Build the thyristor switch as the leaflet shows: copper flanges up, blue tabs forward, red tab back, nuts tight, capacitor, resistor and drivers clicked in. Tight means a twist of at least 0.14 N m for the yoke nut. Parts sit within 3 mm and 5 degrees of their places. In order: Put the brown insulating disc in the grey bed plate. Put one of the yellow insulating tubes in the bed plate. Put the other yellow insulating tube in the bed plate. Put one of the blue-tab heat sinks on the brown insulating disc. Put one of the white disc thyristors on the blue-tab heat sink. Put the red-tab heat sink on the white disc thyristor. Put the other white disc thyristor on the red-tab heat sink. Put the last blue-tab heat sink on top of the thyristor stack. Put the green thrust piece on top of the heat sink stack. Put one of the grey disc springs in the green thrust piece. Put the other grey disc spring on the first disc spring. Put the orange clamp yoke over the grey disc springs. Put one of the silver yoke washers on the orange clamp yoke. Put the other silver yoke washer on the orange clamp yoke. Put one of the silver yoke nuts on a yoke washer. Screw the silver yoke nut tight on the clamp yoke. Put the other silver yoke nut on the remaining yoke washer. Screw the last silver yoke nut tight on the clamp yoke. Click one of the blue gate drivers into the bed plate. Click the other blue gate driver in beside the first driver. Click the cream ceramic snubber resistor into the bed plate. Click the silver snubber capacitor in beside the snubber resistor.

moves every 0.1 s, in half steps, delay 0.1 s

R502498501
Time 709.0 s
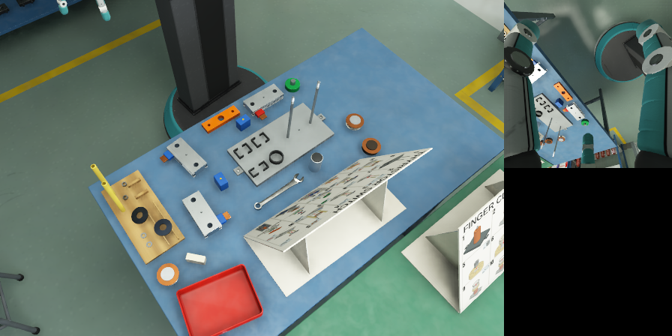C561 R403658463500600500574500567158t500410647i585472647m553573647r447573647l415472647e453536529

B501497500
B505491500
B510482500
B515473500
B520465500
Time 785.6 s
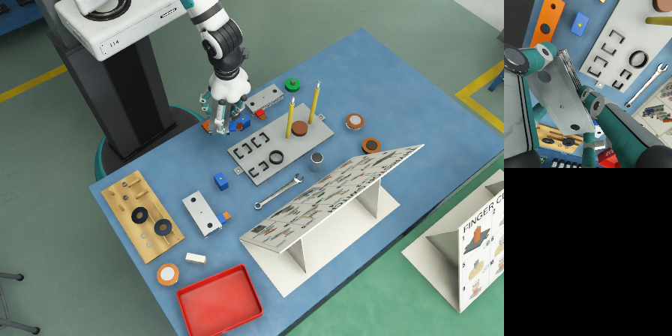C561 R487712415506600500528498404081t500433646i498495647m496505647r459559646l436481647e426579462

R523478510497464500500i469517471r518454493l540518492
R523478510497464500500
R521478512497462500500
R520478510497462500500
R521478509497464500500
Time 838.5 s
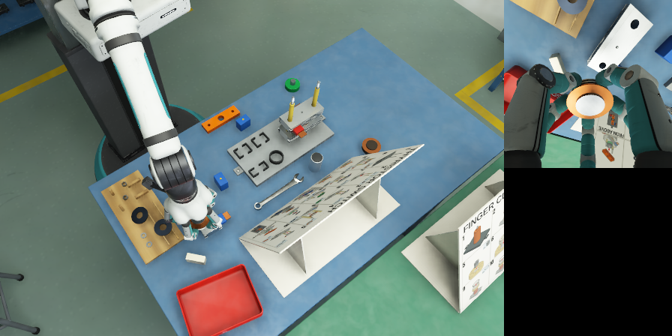C561 R468720346505600499599495515046t500474646i527491646m520527646r480527646l473491647e427602426

R566438589500534500500
R566438589501532498500
R567438587500532497500
R566438584500532497500
R565438586501532498500
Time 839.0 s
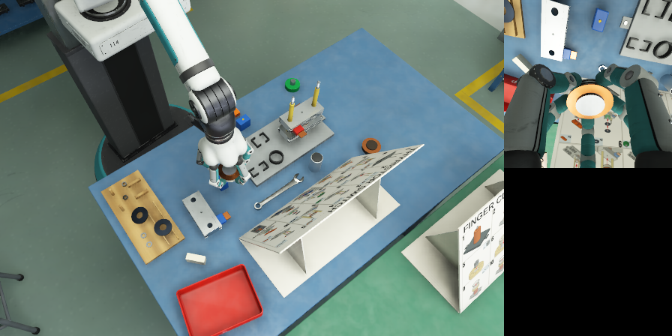C561 R487703370506600496598494484046t500474646i527491646m520527646r480528646l472491647e430589444

R567438587502532497500
R567440587501532496500
R567442587500534497500
R567446590500534497500
R569454591501534496500
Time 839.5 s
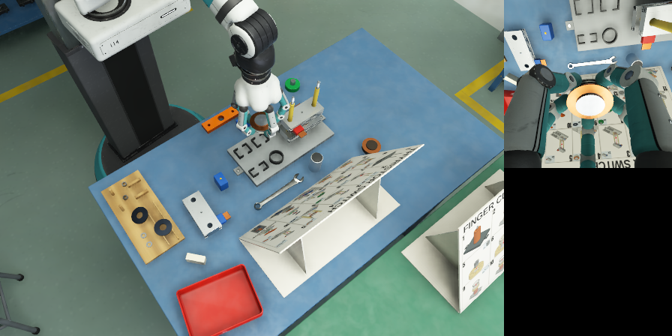C561 R505689391506600494590492457046t500474646i527491646m520527646r480528646l472491647e431583456

R570462592501534496500
R572480593501536496500
R570500592501536496500i478508489m486479489r514482490l522510488
R560530579501530496500
R547558564501524496500
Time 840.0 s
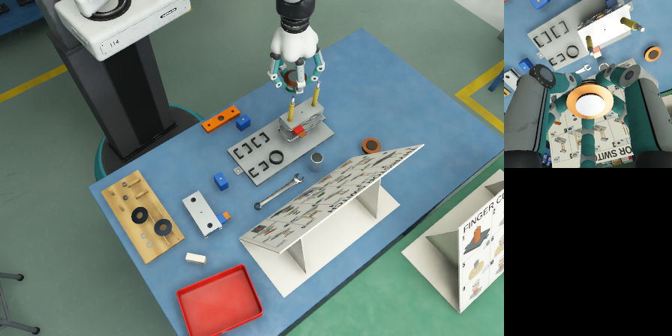C561 R527683419507599491568489427046t500474646i527491646m520527646r480528646l472491647e438584467

R530582543500516497500
R514594524500510497500
R503590510
R499578502
R496570499
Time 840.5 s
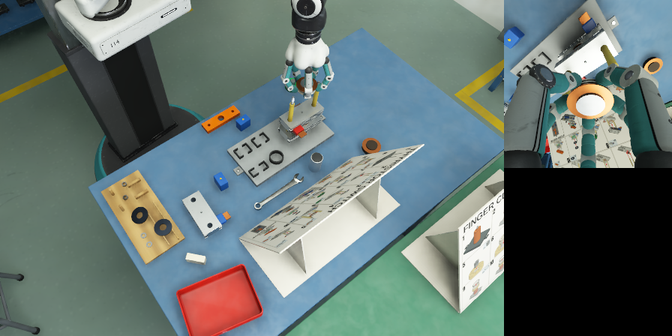C561 R534705428507599490559488420046t500474646i527491646m520527646r481528646l472491646e447590466

R494566501m485480489r513482490l522508489
R496552502
R497534500
R497514500
R496502499
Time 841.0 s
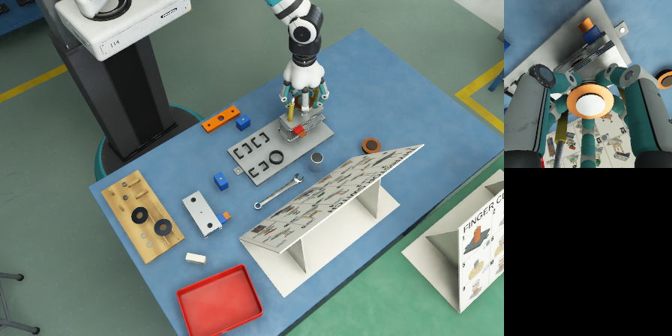C561 R533722428507599490559488420046t500474646i527491646m520527646r480528646l472491647e454596463

hold
hold
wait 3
R497496498
hold
hold
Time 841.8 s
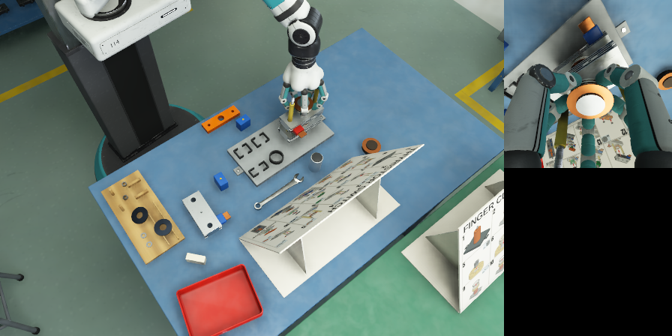C561 R533722427507599490559487420046t500474646i527491646m520527646r480528646l472491646e454596463

hold
R496498502
hold
R497500500
R497502500
R496504499i479509489r513481490
R496506499
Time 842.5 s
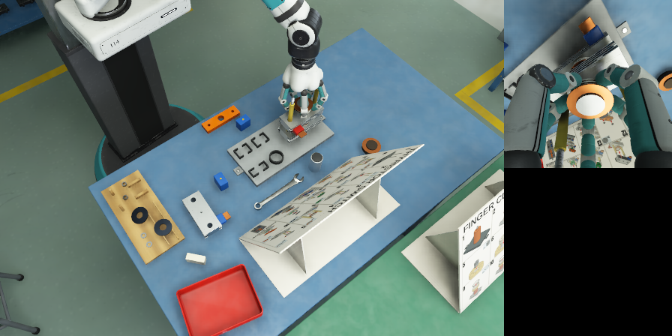C561 R533723427507599490559487420046t500474646i527491646m520527646r480528646l472491646e454597463

R497506500
R497504500
R497504500
R497506500
R497504500
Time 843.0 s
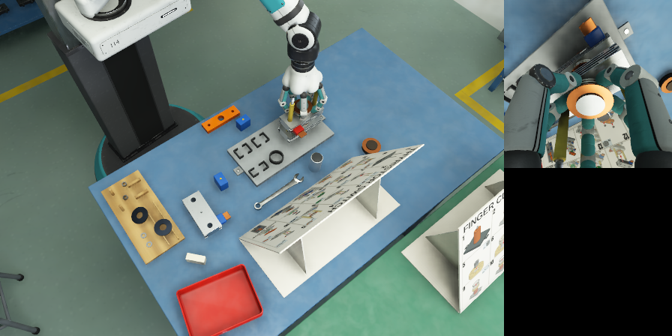C561 R533726427507599490559487420046t500474646i527491646m520527646r480528646l472491646e455598463

hold
R497496500
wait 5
R497498500t500508496i487505494m491487494r508488494l513505494
Rt500501499i498501499m498498499r502498499l502501499
Rt500499500i501500500m500501500r500501500l499500500
hold
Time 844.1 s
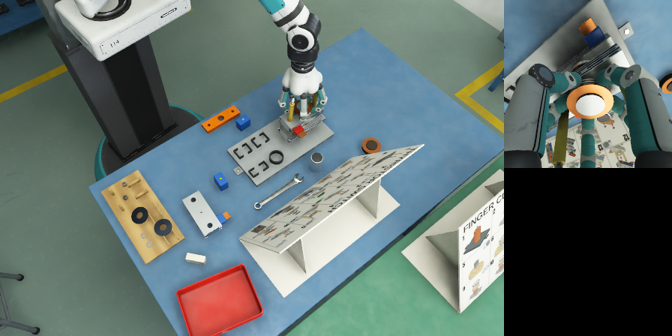C561 R533726427507599490559487420049t500473646i528491647m521528647r479529646l471491647e455598463

Rt500499500m501500500r499500500
Ri501500500l499500500
Rt500496500i504499500m502502500r498502500l496499500
Rt500490501i509497500m504506500r495507500l491497500
Rt500488501i510496500m506509500r493510500l490497500
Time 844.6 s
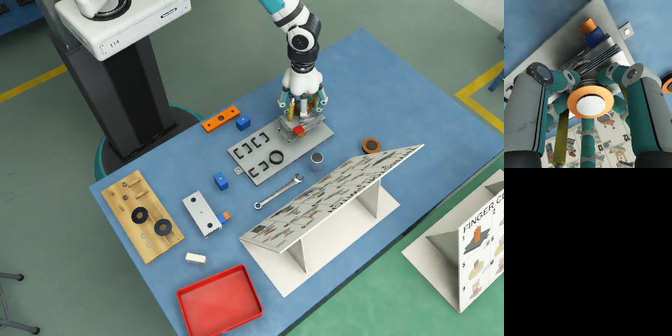C561 R533726427507599490559488420057t500468646i532490647m523531647r477532646l467490647e455598463

Rm504506500r495507500
Rt500495500m501502500r498502500l497499500
Rm499499500r501499500
Rm498498500r502498500
R497496500m498498500r502497500
Rr502497500
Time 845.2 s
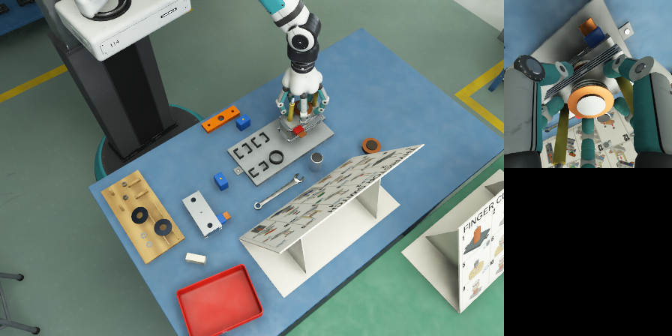C561 R533726427507599490559487420071t500459647i540487647m525535647r473537647l461487647e455598463

R497496500r502497500
R497496500
R497494500
R497492500
R497492500
R497492500
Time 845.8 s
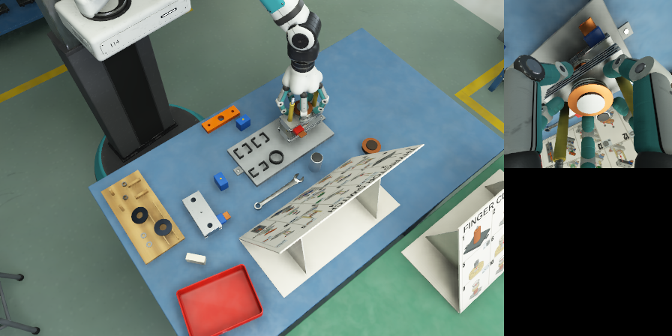C561 R533725427508599490559487420067t500459647i540487647m524534647r475534646l461487647e455598463

hold
hold
hold
R497482500
R497462500
